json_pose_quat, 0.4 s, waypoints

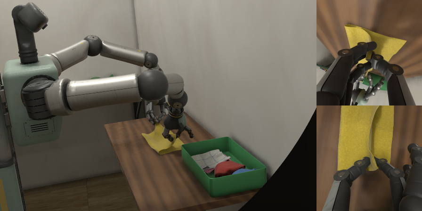R 568 16 55, 2 52 -85, 99 13 11, 0, tips 0 -6 146, 23 78 145, 0 8 148, -23 78 145. L 570 248 61, -23 -50 -83, 97 -1 -26, 0, tips 0 4 146, 23 4 145, 0 -12 148, -23 2 145. Base. Camera 53 -1603 686, 27 92 -27, 95 -30 -9
{"right": {"position": [0.568, 0.016, 0.055], "rotation": [0.167, -0.623, -0.733, -0.215], "gripper": 0.000, "thumb": [0.000, -0.006, 0.146], "index": [0.023, 0.078, 0.145], "middle": [0.000, 0.008, 0.148], "ring": [-0.023, 0.078, 0.145]}, "left": {"position": [0.570, 0.248, 0.061], "rotation": [0.093, 0.655, 0.699, -0.272], "gripper": 0.000, "thumb": [0.000, 0.004, 0.146], "index": [0.023, 0.004, 0.145], "middle": [0.000, -0.012, 0.148], "ring": [-0.023, 0.002, 0.145]}, "base": [0.000, 0.000, 0.000]}

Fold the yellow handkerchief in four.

{"right": {"position": [0.582, 0.017, 0.045], "rotation": [0.159, -0.624, -0.736, -0.209], "thumb": [0.000, 0.004, 0.140], "middle": [0.000, -0.008, 0.140]}, "left": {"position": [0.584, 0.248, 0.050], "rotation": [0.082, 0.648, 0.702, -0.283], "gripper": 0.001, "thumb": [0.000, -0.006, 0.141], "middle": [0.000, -0.002, 0.145]}}
